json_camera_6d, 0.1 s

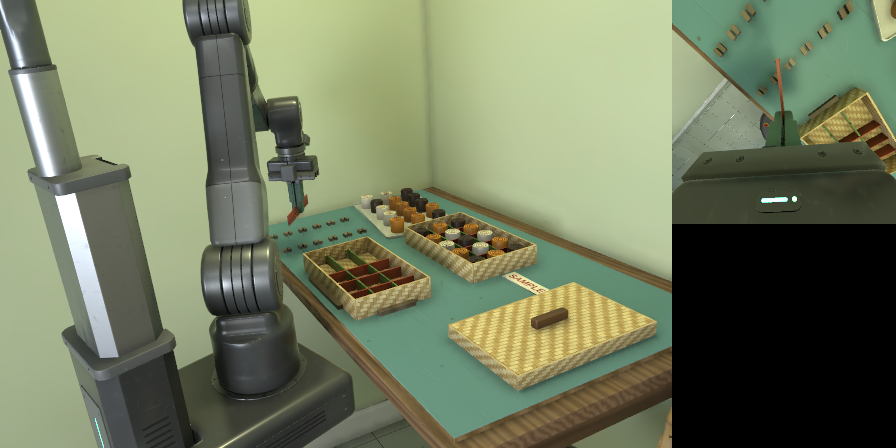R -90 -40 1374, 10 93 34, 97 -1 -25, 2. Base. Camera 554, -10 -93 -34
{"arm": {"position": [-0.090, -0.040, 1.374], "rotation": [0.227, -0.354, 0.907, 0.969, -0.014, -0.248], "gripper": 0.002}, "base": [0.000, 0.000, 0.000]}

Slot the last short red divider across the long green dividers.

{"arm": {"position": [-0.075, -0.035, 1.357], "rotation": [0.376, -0.351, 0.858, 0.921, 0.041, -0.387], "gripper": 0.000}, "base": [0.000, 0.000, 0.000]}
